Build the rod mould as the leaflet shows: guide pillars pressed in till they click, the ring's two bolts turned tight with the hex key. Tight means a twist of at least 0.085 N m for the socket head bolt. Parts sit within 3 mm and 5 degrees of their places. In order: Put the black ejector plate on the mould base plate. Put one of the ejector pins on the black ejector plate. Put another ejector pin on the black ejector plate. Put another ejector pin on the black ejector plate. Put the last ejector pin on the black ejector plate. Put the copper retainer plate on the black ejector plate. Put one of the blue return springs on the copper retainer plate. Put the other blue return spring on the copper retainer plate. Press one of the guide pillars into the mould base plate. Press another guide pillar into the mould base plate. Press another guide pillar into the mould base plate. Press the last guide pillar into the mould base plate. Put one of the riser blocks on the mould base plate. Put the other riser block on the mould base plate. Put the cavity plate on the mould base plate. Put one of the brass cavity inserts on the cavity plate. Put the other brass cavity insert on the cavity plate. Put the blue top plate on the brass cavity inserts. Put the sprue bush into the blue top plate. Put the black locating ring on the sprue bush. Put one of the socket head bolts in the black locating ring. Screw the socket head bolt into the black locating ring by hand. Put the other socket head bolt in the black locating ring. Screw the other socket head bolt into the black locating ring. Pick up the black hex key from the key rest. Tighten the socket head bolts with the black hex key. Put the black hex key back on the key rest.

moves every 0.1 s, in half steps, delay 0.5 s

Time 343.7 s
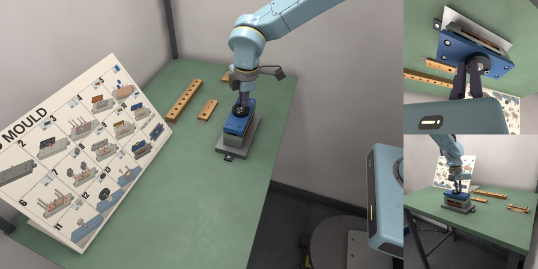C546 R522617393500600500513500401009e592527376

R495498504500610500500
R496498506500612500500
R498498505500612500500e489502481
R498498505500612500500
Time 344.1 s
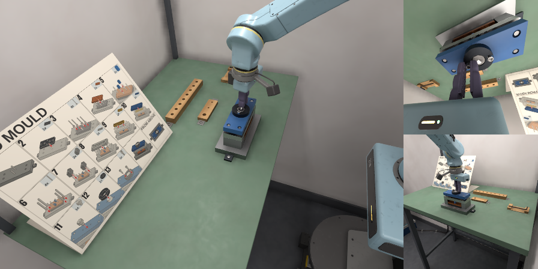C546 R521617393499600501435500424009e589526370

R501498506500614500500
R501498506501616502500
R502498504501618502500
R503498503500616500500
